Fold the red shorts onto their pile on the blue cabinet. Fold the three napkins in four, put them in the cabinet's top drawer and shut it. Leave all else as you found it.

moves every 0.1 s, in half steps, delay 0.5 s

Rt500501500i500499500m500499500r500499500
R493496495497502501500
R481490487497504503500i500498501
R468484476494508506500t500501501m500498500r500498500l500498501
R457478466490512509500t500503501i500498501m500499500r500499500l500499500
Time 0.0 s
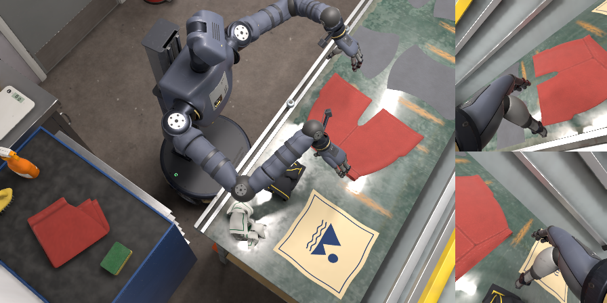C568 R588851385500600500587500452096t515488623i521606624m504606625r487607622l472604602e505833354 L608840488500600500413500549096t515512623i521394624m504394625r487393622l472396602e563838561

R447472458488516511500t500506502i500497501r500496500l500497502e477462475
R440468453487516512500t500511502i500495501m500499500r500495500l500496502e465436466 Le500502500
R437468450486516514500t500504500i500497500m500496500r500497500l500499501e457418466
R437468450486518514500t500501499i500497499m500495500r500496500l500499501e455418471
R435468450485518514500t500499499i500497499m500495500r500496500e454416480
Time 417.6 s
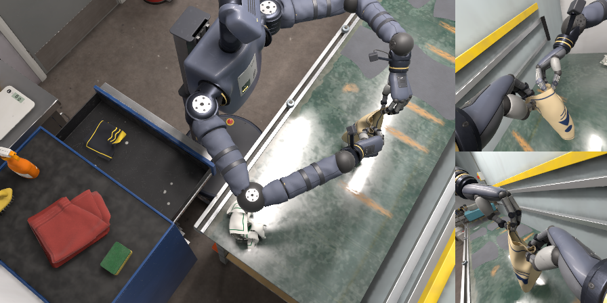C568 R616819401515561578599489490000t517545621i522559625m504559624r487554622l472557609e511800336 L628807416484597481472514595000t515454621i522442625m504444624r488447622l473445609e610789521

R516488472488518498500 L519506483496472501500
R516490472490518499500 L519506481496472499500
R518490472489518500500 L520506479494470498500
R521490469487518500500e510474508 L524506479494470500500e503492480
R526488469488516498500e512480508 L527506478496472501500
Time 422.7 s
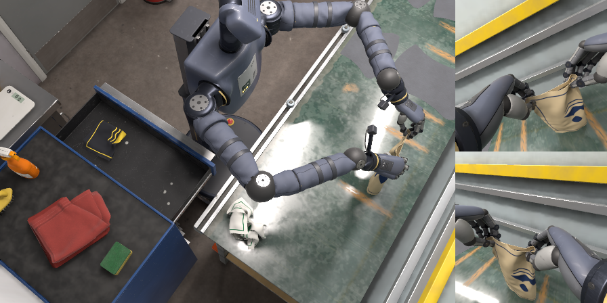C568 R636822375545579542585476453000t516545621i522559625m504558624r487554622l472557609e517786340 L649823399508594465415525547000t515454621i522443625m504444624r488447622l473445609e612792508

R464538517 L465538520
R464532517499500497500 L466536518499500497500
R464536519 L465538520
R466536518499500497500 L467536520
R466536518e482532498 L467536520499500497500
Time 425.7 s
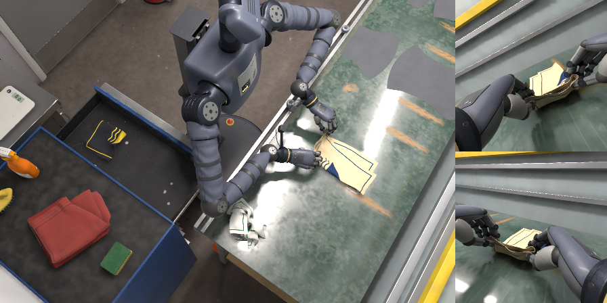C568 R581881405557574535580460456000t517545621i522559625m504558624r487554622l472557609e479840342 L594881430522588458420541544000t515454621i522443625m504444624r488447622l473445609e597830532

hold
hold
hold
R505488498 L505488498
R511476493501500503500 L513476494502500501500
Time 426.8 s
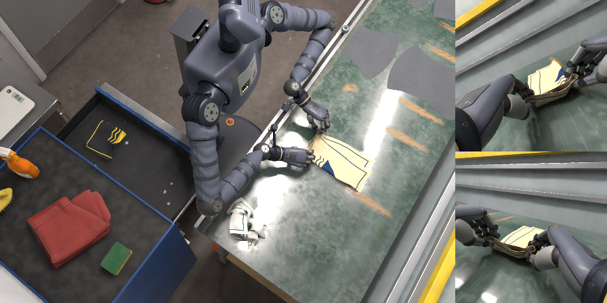C568 R575885409557574535580459456000t517545621i522559625m504558624r487554622l472557609e476843343 L589885433522588458420542544000t515454621i522443625m504444624r488447622l473445609e595833534

R531434485504500508500 L529434483504500508500e524452492
R531434485504500508500 L529432485504500506500
R527432488504500508500e531446483 L528432487504500506500
R524432492504500506500e529444485 L524432487504500508500
R520434492504500506500 L520432490504500508500
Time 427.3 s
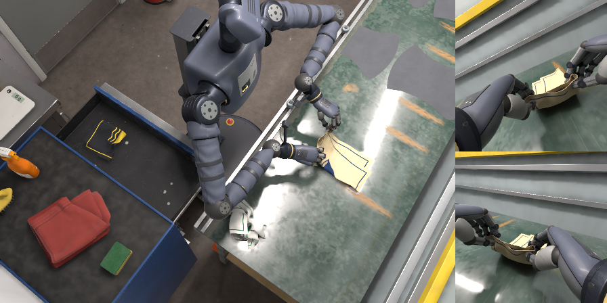C568 R582870405553576538582465455000t516545621i522559625m504558624r487554622l472557609e484832338 L596870429517591461418535545000t515454621i522443625m504444624r488447622l473445609e600824533

R517434495504500508500t501510496 L515432493504502506500
R515430499506500506500t500508497i499490497m501497499 L512426496506504506500
R514426503509498505500t500507497i499491497 L511422498506506506500e509448499
R513424507509498505500t500503499i499493498m500498500r500502500l500501501 L511418500507506505500e508446496
R512424508507500505500t499494501i499500499m500502500r500506500l500505501 L510418501507506505500e505448498
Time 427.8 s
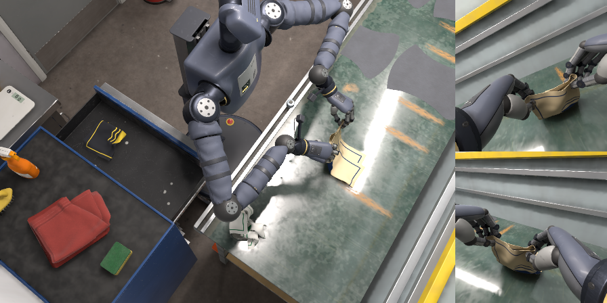C568 R590852402548578541584473454000t516545621i522559625m504558624r487554622l472557609e492819333 L603851425510593464416527546000t515454621i522443625m504444624r488447622l473445609e605811530

R511434506508500503500t499486503i499504500m500505501r500509500l500508500 L509424503506506506500
R511450506509498503500m500504501r500507500 L509434503506506506500
R508472501509496503500t499488502i500507501m500505501r500507500l500507500 L507450505505512504500
R506488494508496503500r500504500 L505462504504518501500
R503502486506494502500t500496500i500504500m500504500r500504500l500504500 L506470506503524499500
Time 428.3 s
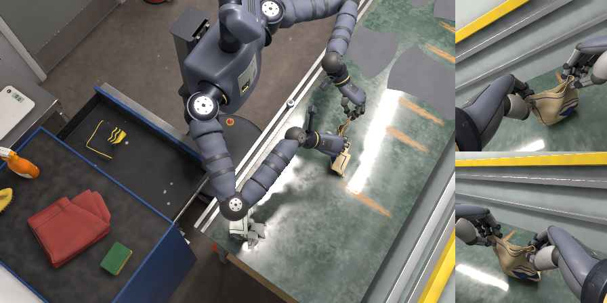C568 R594832402543578546586481453000t516544622i522559625m504558624r487554622l472557609e498806331 L606831424504595469416520551000t515454621i522443625m504444624r488447622l473445609e608799529

R498506482506492500500 L506472508503530499500
R493510476509490499500t500497500i500502500m500503500r500503500l500503500e464496487 L504474508501532498500
R493512472509490499500t500497500i500503500m500503500r500503500l500503500e465496490 L502476505501530498500
R492512468507492498500t500497500 L504480508501530498500
R492516468506492500500t500497500i500503500m500503500r500502500l501503500 L504482508501532498500t502490496
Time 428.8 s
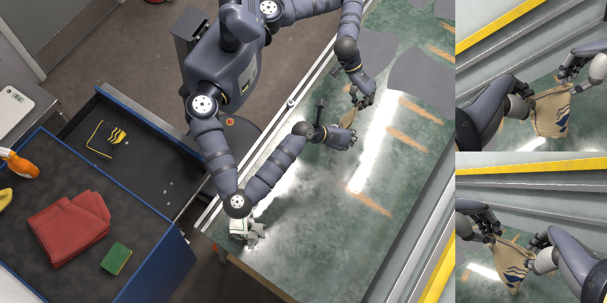C568 R596821403540576552587486453019t515530624i521564626m504564626r487564622l472566609e500800331 L608816425498596474420514558000t515454620i522443625m504444624r488447622l473445609e608790530

R492518469508490501500 L504484508502530501500
R492518469508490501500t500497500i500502500m500502500r500502500l500503500 L504484508502530501500
R494518470506492500500i500502500r500502500 L502488505503532499500t502490496
R496518475506492500500t500497500i500503500m500502500r500503500l500502500 L501490504503532499500i498511496
R498518480508490501500i500502500 L501492504501530498500
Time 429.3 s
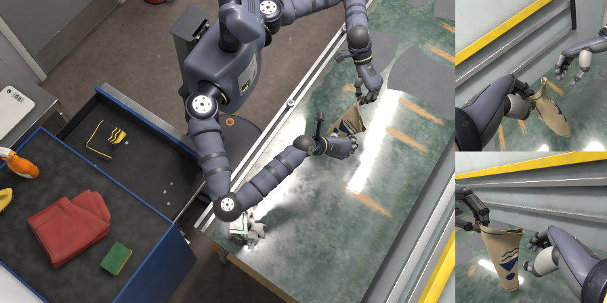C568 R595823397535571561591489460029t515525624i521569626m504569626r487569622l472571609e491800329 L609808427492597477441514580000t515454620i522443625m504444624r488447622l473445609e606789535

R503516486508490501500m500502500l500501500 L502494505501530498500t502490496
R506514489506492500500l500501500e502504501 L501494503501532498500r500501500e504498489
R509514493506490500500e508508503 L501496503500532500500i500512496l500501500
R509516493506490500500e511514504 L501496503500530500500m501503499
R510516495506490500500t500499500i500501500r500501500l500501500e511518504 L499496502500530500500t502489496
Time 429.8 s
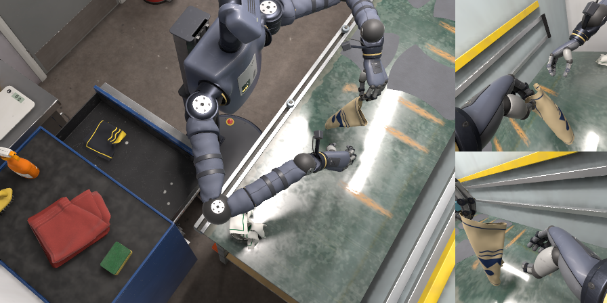C568 R593828389529567568594492467035t515522624i521572626m504571626r487572622l472575609e484800327 L610805429487597482467513594000t515453621i522442625m504444624r488447622l473445609e606790536

R510514495506490502500 L499498502500530500500
R510514495506488502500m500501500 L501496503500530500500m500504498
R510516495506488502500 L501496503500532500500t502489495i498513495r500501500l500501500
R512516496506490500500 L499496502499532502500m500505498
R512516496506490500500 L499498502501530503500
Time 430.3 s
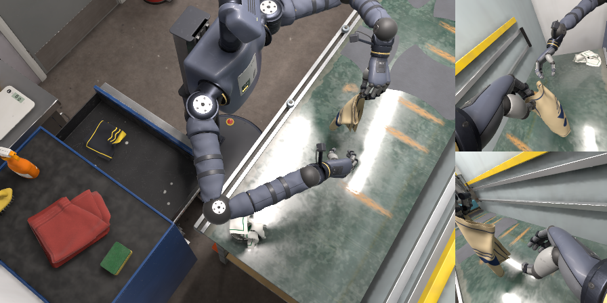C568 R594832386522562575597495476038t515521624i521573626m504573626r487574622l472576609e485802327 L610803430483598487496513599000t515454621i522443625m504444624r488448622l473446609e607790533

R512516496506490502500t500499500i500501500r500501500l500501500 L499498502500530500500
R514514496506490502500 L499498502500530500500
R514514496506490500500m500501500 L499498502500530500500
R515518499506488500500 L500498500500532500500
R515518499506488502500 L498498499500532500500
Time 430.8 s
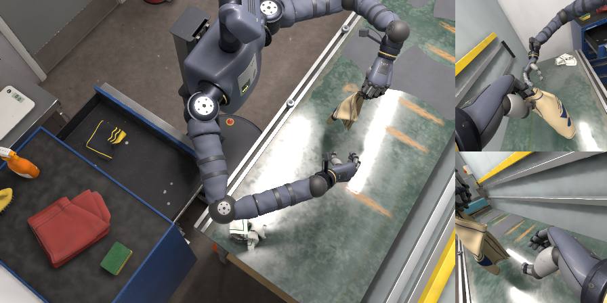C568 R597836385513558580599497486039t515520624i521574626m504574626r487574622l472576609e489809330 L610802431480598492525513596000t515453621i521442626m504444624r488448622l473446609e609792526

R515516499506490502500 L497498501500530500500
R517516500506490502500 L499498502500530500500e505490468
R518516502506490502500 L499498502500532500500
R518516502506490500500t501499500i500501500m500501500r500501500l500501500 L497498501500532500500
R520518503504490499500 L497498501500530500500
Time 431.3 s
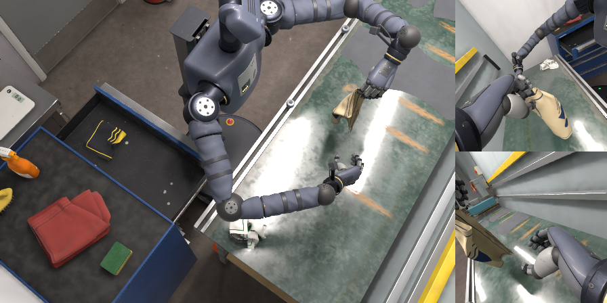C568 R600840384505554584600498495041t514519624i521575626m504575626r487575622l472577609e495816333 L610802432478598497549514586000t515453621i521442626m504444624r488449622l473447609e611793518

R520516503504490501500 L498498499500530500500
R520516505506490502500t500499500 L498500499500528500500
R517514506506490502500 L497500501500526500500
R513510505504494501500 L497500501500520500500
R509506503503496499500 L498500499503514499500
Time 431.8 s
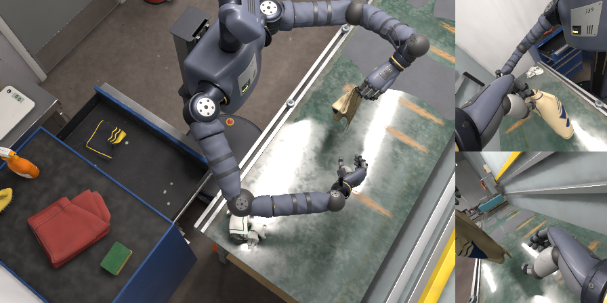C568 R605845385495549587600500506041t515519624i521575626m504575626r487575622l472577609e504821338 L609801432478597504574514566000t515453621i521442626m504444624r488449622l473447609e612792508

hold
R501500503 L498500499500502500500t502488495
hold
hold
R500500500
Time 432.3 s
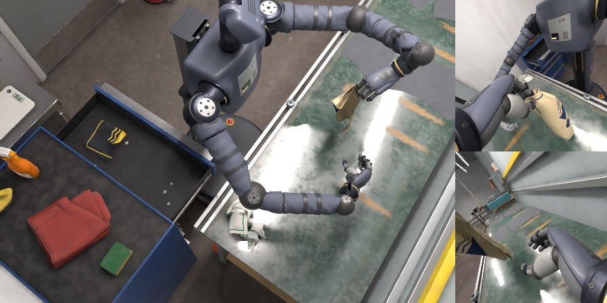C568 R609849386486544589599501515043t515518624i521576626m504576626r487576622l472578609e513823345 L609801433479597508588515546000t515453621i521442626m504444624r488449622l473447609e612791500

hold
hold
hold
hold
hold
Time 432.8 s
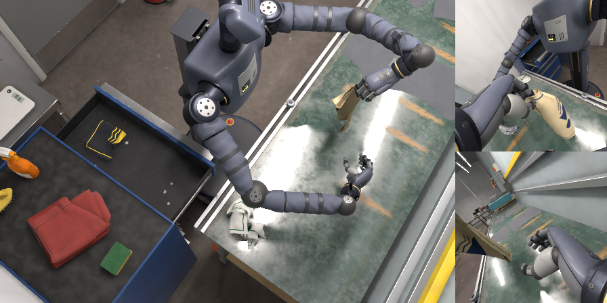C568 R610849386486544589599500516043t515518624i521576626m504576626r487576622l472578609e514824346 L609801433480597510589514543000t515453621i521442626m504444624r488449622l473447609e612791499

R500508506502502501500
R499516515504506501500t500501500i500499500m500499500r500499500l500499500
R498526523506508500500e487516500
R498532531508510501500r500498500
R497534539510514501500t500506499i500496499m500498499l500499500
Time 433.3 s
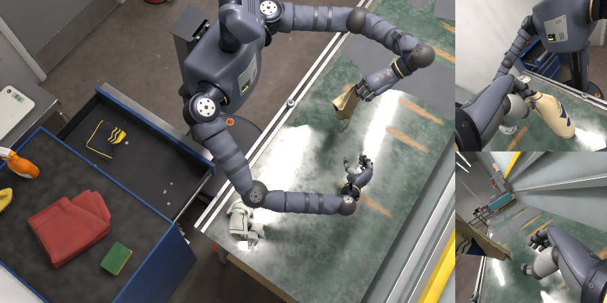C568 R610849386486544589599500516043t515518624i521576626m504576626r487576622l472578609e514824346 L609801432480597510589514543000t515453621i521442626m504444624r488449622l473447609e612791499

R497534544512516502500t499500500i500499500m500499500r500498500l500498500
R497532545513516500500t500505499i500496499m500498499
R498528548511514500500t500500501i500499500m500498500l500498500
R497524550509512499500t501506500i500497500r500499500
R497520552506508500500t500500501i500500501
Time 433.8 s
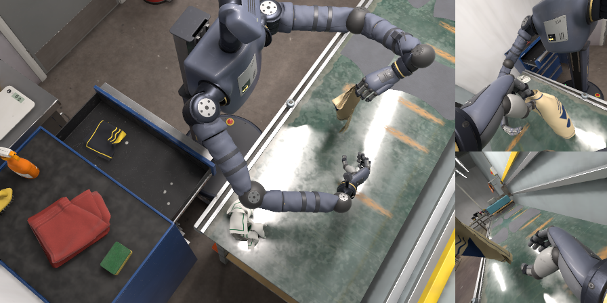C568 R610853390490541591599500511042t515518624i521575626m504575626r487575622l472577609e512827346 L609801432480597510589514543000t515453621i521442626m504444624r488449622l473447609e612791499

R495516549506506500500m500499500
R497512545504506499500r500499500l500499500
R497508537504506499500t500499500
R497504527
R498502512502502501500
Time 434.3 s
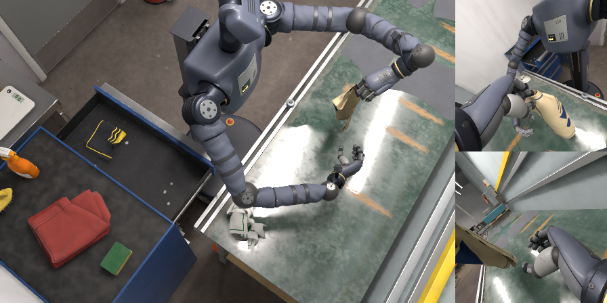C568 R610862404503530595600500497035t515523624i521571625m504573625r487573622l472575609e506837349 L609801432480597510589514543000t515453621i521442626m504444624r488449622l473447609e612791499

R499500504
hold
hold
hold
R498502506
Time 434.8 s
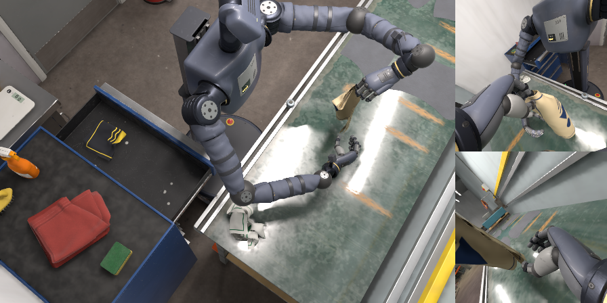C568 R609865415508526596600500492034t515522625i521571626m504572625r487572622l472574609e505842352 L609801433480597510589514543000t515453621i521442626m504444624r488449622l473447609e612791499

R498502512t500499499i500501499m500501500r500501500l500501500
R497500520e504496499
R497500527t500499500i500501500
R500504530
R501508532i500501500r500499500l500499500
R505508529t500506499i500497499m500498499
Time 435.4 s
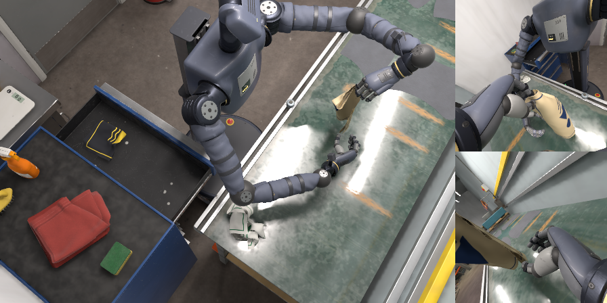C568 R609865416508526596600501492034t515522625i521571626m504572625r487572622l472574609e505842352 L609801432480597510589514543000t515453621i521442626m504444624r488449622l473447609e612791499

R503506527t500502500i500497500m500497500r500498500l500498500
R502504518t500506499i500497500m500499500
R500502511t501512498i500494499m500498500
R498502506t500502500i500499500m500499500 L500498500
Rt500496501i500501500
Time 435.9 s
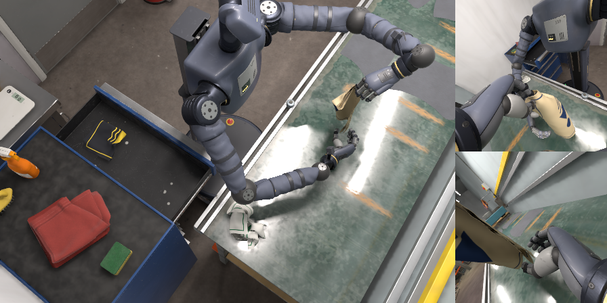C568 R609866424508526596600500492036t515521624i521573625m504573625r487572622l472574609e506843354 L609801432480597510589514543000t515453621i521442626m504444624r488449622l473447609e612791499

R500500500i500503501
Rt500498501i500499501m500498501r500497500l501497500
Rt500505499i500498500m500499500
Rt500501500m500498500
Rl500499500
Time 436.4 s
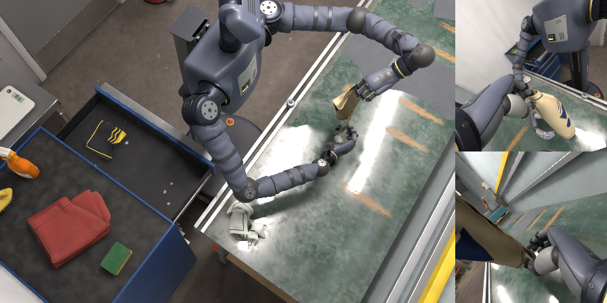C568 R609867427508526596600501492023t515531623i521567625m504570625r487571622l472573609e508844356 L609801433480597510589514543000t515453621i521442626m504444624r488449622l473447609e612791499

Rt500501500i500497500m500496500r500497500l500497500
Rt500504499i500498500m500499500
Rt500502500i500498500m500498500
Rt500506499i500497500m500499500
Rt500500501m500497500r500498500l500498500
Rt500502500i500498500m500499500r500495500l500495500
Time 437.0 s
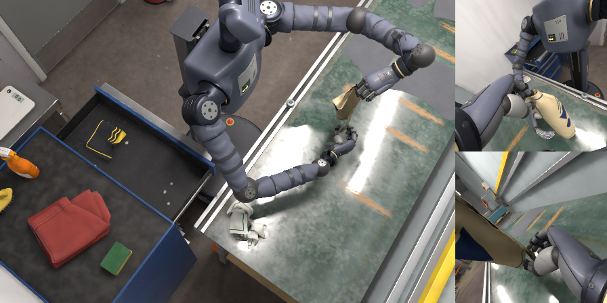C568 R610867427508526596600501492026t515527624i521567625m504568625r487568622l473570609e508844356 L609801433480597510589514543000t515453621i521442626m504444624r488449622l473447609e612791499

Rt501509497i500495498m500497499r500494500l500494500
Rt500503500i500498500m500499500
Rt501508498i500495499m500497499r500497500l500497500
Rt501511496i500494498m500497499
Rt501515494i500491497m500495498r500498500l500498500
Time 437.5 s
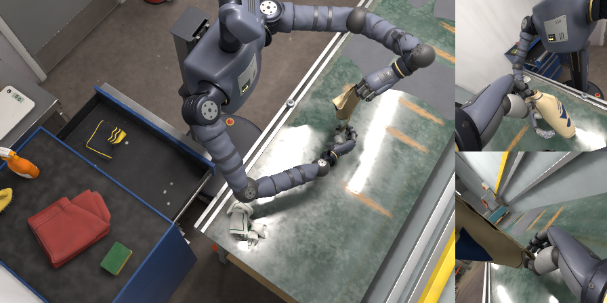C568 R610867427508526596600501492017t515532624i521563625m504565625r487565622l473567609e508844356 L609801433480597510589514543000t515453621i521442626m504444624r488449622l473447609e612791499

Rt501512495m500496499
Rt501509497
Rt501509497i499493498m500498500r500499500l500499500
Rt501509497m500498500r500498500l500498500
Rt501510496i499492497m500497499
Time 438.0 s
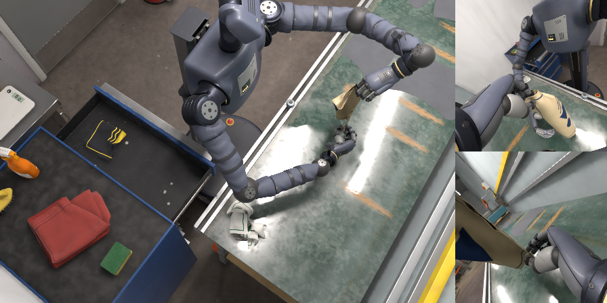C568 R610867427508526596600501492005t516540622i521557624m504561624r487559622l473561609e508844356 L609801433480597510589514543000t515453621i521442626m504444624r488449622l473447609e612791499

Ri500491497r500498500l500498500
Rm500497499
Rr500499500l500499500
Rt501511496
Ri499491497r500499500l500499500
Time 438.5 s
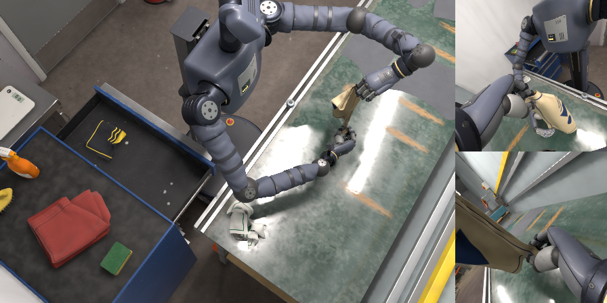C568 R610867427508526596600501492000t516544621i521557624m504558624r487557622l472559609e508844356 L609801433480597510589514543000t515453621i521442626m504444624r488449622l473447609e612791499

hold
Rt501511495i499490496m500497499r500499500l500499500
hold
Rt501512495r500499500
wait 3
Ri499489497e495512507
Re490522516
Rl500499500e488526521
